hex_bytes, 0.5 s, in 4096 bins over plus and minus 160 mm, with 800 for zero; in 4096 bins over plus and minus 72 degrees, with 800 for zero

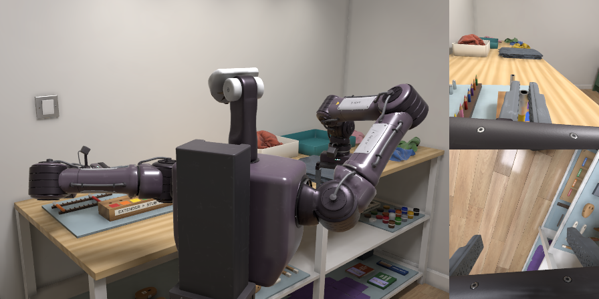R 364 480 1386, 0 100 0, -91 0 41, 110. L -337 458 1535, 86 0 51, 51 0 -86, 11. Base. Camera 621, 0 24 97, 100 0 0

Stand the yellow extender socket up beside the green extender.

8008008008008008000007E87FA802800800800FF6800800800
